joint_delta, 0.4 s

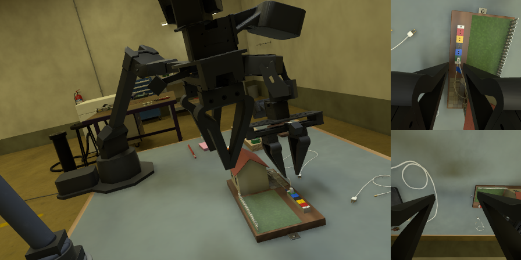R joints 61 10 81 -1 88 62, 264 -111 1007, 2 1 -100, 2 100 1, 66. L joints 46 41 58 7 78 130, 427 60 867, -5 -13 -99, -100 8 4, 22. Camera 196 -403 1109, 14 96 -24, 96 -20 -22

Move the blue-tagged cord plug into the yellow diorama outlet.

L510500540496443496500
